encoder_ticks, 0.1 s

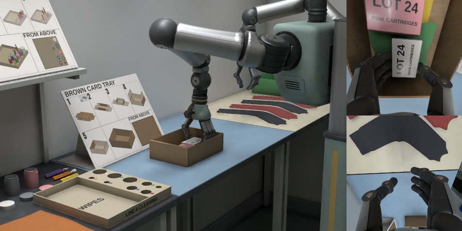R joints 120 35 -122 100 -73 22 -42, 550 -222 165, 0 0 -100, -98 -22 -1, 30, tips 0 -24 145, 23 23 147, 0 23 146, -23 23 147. L joints 111 49 -127 132 -69 -6 -1, 392 255 40, 4 6 -100, 98 18 5, 51, tips 0 36 145, 23 -33 147, 0 -33 146, -23 -33 146. Torso joints 684. Base. Camera -1010 1658 646, 71 -65 -25, -68 -74 -1
3417,2450,666,3181,1220,2293,1573,30,0,-24,145,23,23,147,0,23,146,-23,23,147,3307,2604,607,3550,1265,1976,2034,51,0,36,145,23,-33,147,0,-33,146,-23,-33,146,684,0,0,2048

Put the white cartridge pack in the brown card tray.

3417,2450,666,3181,1220,2293,1573,30,0,-24,145,23,23,146,0,22,146,-23,22,147,3298,2602,605,3546,1269,1967,2031,36,0,30,144,23,-29,146,0,-30,146,-23,-29,145,684,0,0,2048
